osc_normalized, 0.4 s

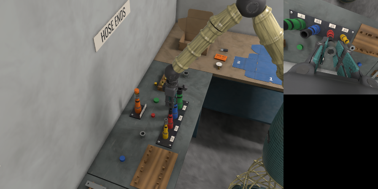R 694 -195 239, 0 1 -100, 14 99 1, 25. Base. Camera 556 838 1388, 20 -66 -72, -97 -25 -4

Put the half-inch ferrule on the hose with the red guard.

[-0.013, -0.007, -0.189, 0.000, 0.000, 0.000, 1.00, 0.000, 0.000, 0.000]
